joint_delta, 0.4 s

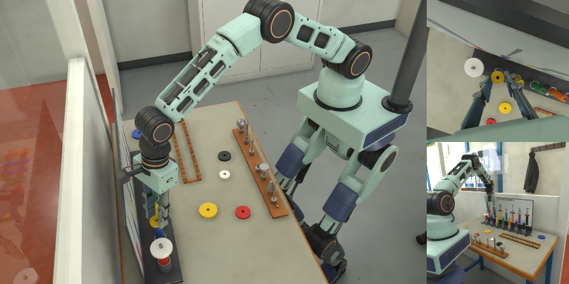R joints 2 51 5 68 -3 52 -11, 695 18 141, 15 2 -99, 25 -97 1, 34. Torso joints 335. Base. Camera 891 630 946, -39 -63 -67, -83 56 -4

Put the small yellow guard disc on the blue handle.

R500513499505500482500494 B500500500
